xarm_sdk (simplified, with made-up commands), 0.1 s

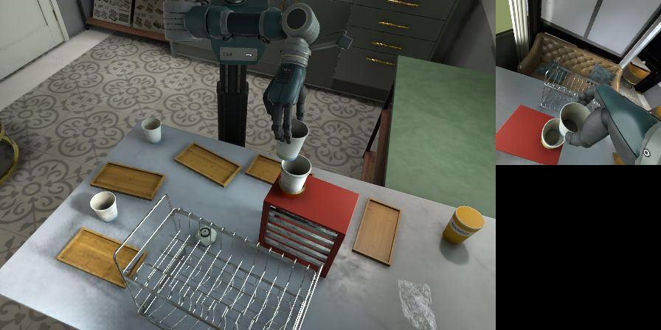R 658 140 453, 18 19 -97, 85 -53 5, 59, tips 15 9 124, 24 84 125, 6 83 125, -10 42 58, -22 41 53. Base. Camera 1241 6 947, -69 5 -73, 2 100 5
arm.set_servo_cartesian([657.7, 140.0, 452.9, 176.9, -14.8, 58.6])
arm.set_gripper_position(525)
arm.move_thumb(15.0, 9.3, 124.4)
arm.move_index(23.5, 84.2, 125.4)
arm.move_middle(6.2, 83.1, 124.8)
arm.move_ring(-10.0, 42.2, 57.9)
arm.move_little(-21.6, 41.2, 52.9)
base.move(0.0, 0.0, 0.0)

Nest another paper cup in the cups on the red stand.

arm.set_servo_cartesian([662.4, 164.0, 441.5, 177.0, -15.3, 62.6])
arm.set_gripper_position(391)
arm.move_thumb(15.4, 15.0, 124.3)
arm.move_index(23.1, 79.3, 125.3)
arm.move_middle(6.1, 81.4, 124.6)
arm.move_ring(-10.4, 41.6, 58.4)
arm.move_little(-21.2, 41.3, 52.9)
base.move(-0.1, 0.0, 0.0)
